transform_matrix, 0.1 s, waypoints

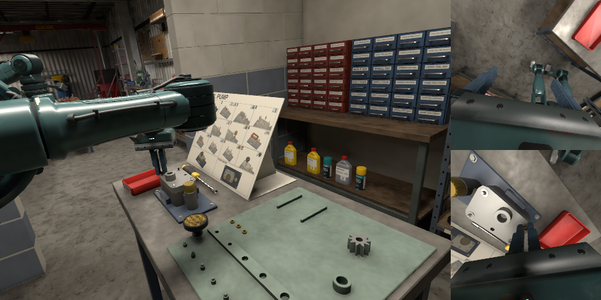R 471 -29 83, 0 0 -100, -55 83 0, 9. L 337 319 214, 0 0 -100, 0 -100 0, 110. Base. Camera 11 -631 376, 75 57 -33, 58 -81 -10
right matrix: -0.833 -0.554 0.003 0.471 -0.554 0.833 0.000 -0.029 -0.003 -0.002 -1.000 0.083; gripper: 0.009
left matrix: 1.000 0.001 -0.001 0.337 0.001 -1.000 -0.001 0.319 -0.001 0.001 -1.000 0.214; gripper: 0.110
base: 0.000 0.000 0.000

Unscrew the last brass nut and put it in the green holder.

right matrix: -0.216 -0.976 0.004 0.472 -0.976 0.216 0.004 -0.029 -0.004 -0.003 -1.000 0.083; gripper: 0.000
base: 0.000 0.000 0.001
